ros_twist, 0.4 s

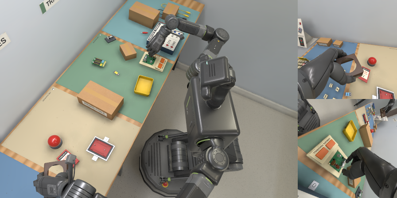R 258 -478 68, 34 -25 -91, 35 93 -12, 12, tips 15 28 124, 15 66 125, 6 44 74, -10 40 66, -22 39 60. L 638 272 201, 9 -49 -87, -98 -18 0, 72, tips 15 -5 124, 21 -92 126, 4 -92 125, -12 -92 122, -27 -90 109. Base. Camera 401 429 1041, -11 -50 -86, -99 1 12

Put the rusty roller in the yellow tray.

right_twist: {linear: {x: -0.012, y: -0.018, z: -0.073}, angular: {x: 0.00, y: 0.00, z: -0.03}}
right_gripper: {position: 0.012}
right_thumb: {thumb_x: 0.000, thumb_y: 0.000, thumb_z: 0.000}
right_index: {index_x: 0.000, index_y: 0.000, index_z: 0.000}
right_middle: {middle_x: 0.000, middle_y: 0.000, middle_z: 0.000}
right_ring: {ring_x: 0.000, ring_y: 0.000, ring_z: 0.000}
right_little: {little_x: 0.000, little_y: 0.000, little_z: 0.000}
left_twist: {linear: {x: -0.001, y: 0.000, z: 0.000}, angular: {x: 0.00, y: 0.00, z: 0.00}}
left_gripper: {position: 0.057}
left_thumb: {thumb_x: 0.000, thumb_y: 0.000, thumb_z: 0.000}
left_index: {index_x: 0.000, index_y: 0.000, index_z: 0.000}
left_middle: {middle_x: 0.000, middle_y: 0.000, middle_z: 0.000}
left_ring: {ring_x: 0.000, ring_y: 0.000, ring_z: 0.000}
left_little: {little_x: 0.000, little_y: 0.000, little_z: 0.000}
cmd_vel: {linear: {x: 0.000, y: 0.000}, angular: {z: 0.000}}
